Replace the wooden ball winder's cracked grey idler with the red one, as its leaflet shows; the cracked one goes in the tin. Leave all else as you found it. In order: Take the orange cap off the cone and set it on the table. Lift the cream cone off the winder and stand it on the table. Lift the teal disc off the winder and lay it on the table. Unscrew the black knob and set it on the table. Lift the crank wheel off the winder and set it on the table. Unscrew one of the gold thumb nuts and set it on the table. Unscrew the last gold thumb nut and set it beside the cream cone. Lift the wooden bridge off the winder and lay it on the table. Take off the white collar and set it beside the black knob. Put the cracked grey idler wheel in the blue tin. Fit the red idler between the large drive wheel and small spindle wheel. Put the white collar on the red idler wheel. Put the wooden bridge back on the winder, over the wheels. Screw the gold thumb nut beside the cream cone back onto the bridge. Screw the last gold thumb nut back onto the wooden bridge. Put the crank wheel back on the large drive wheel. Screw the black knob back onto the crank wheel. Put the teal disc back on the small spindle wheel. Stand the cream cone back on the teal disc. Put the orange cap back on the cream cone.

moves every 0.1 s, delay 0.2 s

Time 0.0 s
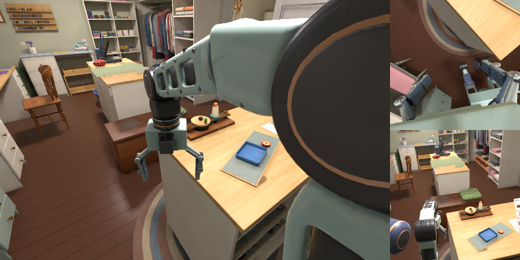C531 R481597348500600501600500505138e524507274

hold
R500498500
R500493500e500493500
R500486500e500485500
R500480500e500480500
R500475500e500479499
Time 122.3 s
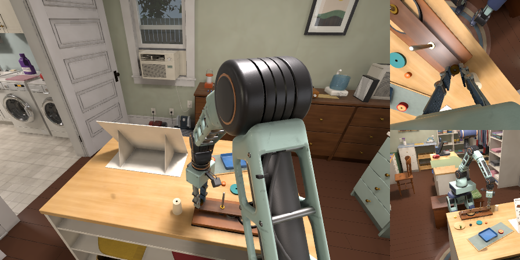C531 R503650370500600500439500421025e518520308

R500500500500474500500
R500500500500461500500
R500500500500450500500
R500500500500444501500
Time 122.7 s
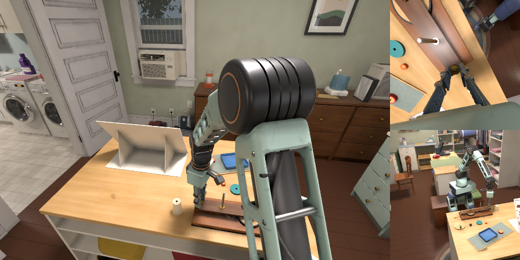C531 R503650370500600500461500408025e520520308

R500500499500444501500e518502505
R500500499500444501500
R500500499500444501500
R500500499500444501500
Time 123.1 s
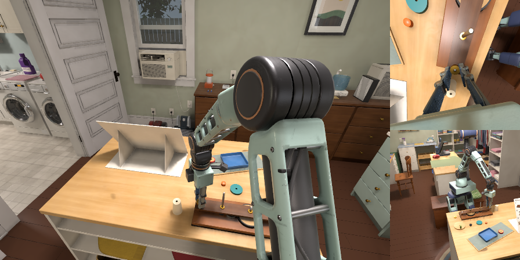C531 R503650370500600500543500410025e526521309

R499500499499444501500
R499500499499444501500
R499500499499443501500
R499500499499444501500e521506506
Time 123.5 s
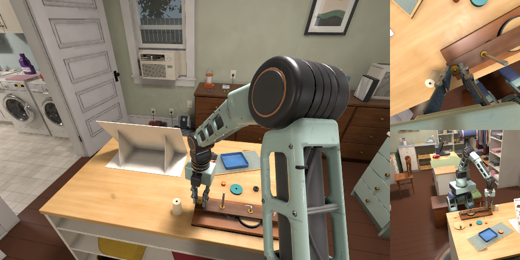C531 R503650370501600500596499473025e532522311

R499500499499444501500
R499500499499444502500
R499500499499443502500
R499500499499443501500
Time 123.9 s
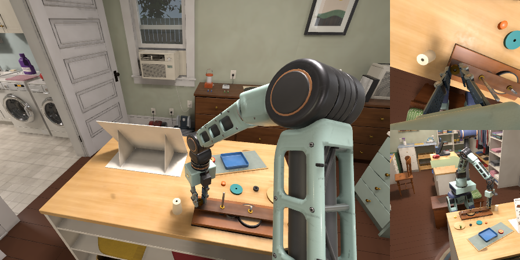C531 R503650370501600501583499555025e539524313

R499500499499444501500
R499499499499445501500e522511507
R498499499499445501500
R498499499499443502500
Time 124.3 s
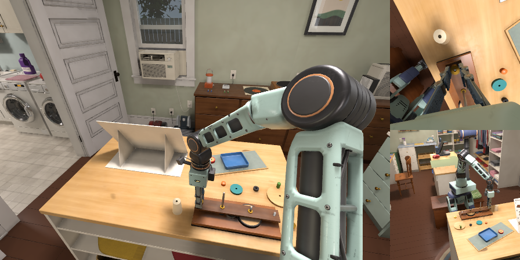C531 R503650370501600501513499599025e547527316

R498499499499444502500
R498499499500444501500
R498499499500445501500e522516508
R498499499500444502500
